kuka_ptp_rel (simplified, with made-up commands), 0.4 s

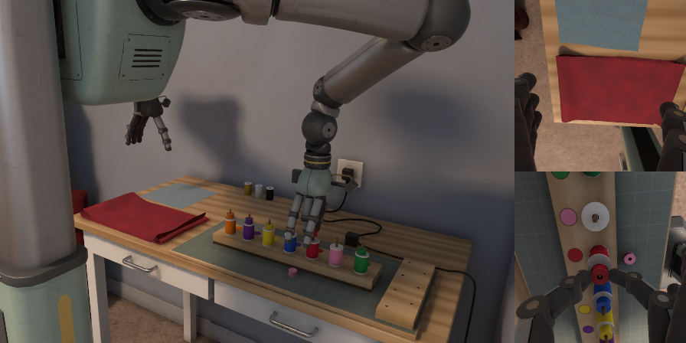R joints 83 54 -117 115 -63 -17 -34, 399 -284 112, -1 -2 -100, -100 -2 1, 16, tips 0 -18 145, 23 88 141, 0 16 146, -23 83 143. L joints 102 55 -120 108 -69 0 -128, 480 319 213, 0 0 -100, 0 -100 0, 126, tips 0 76 145, 23 -74 147, 0 -74 147, -23 -74 147. Torso joints 824. Base. Camera -423 -632 501, 82 50 -28, 53 -85 3

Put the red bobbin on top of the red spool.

R: PTP_REL {A1 -0.93, A2 -0.48, A3 -0.17, A4 -1.07, A5 0.82, A6 -0.25, A7 -0.63}
R: GRIP(1.1)
